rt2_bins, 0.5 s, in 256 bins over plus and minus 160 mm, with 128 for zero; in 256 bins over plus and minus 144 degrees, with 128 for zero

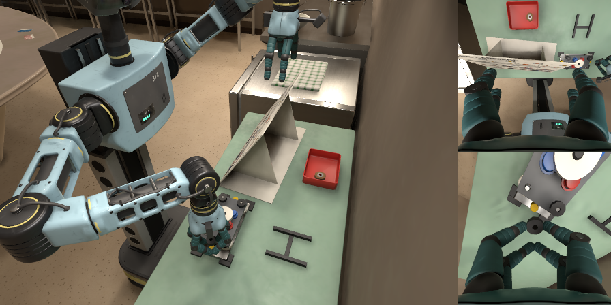R 434 -288 90, 7 -9 -99, 83 56 1, 21, tips 18 -18 131, 19 19 131, -19 5 127, -19 -7 127. L 491 88 402, 0 0 -100, 0 -100 0, 112, tips 19 66 131, 19 -66 131, -19 -66 131, -19 66 131. Base. Camera 640 -609 729, -30 68 -67, 93 37 -5

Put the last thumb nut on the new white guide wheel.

0 115 141 121 128 128 129 242 128 128 128 128 128 128 128 128 128 128 128 128 128 128 128 128 128 128 0 128 128 128 128 128 128 128 128 128 128 128 128 128 128 128
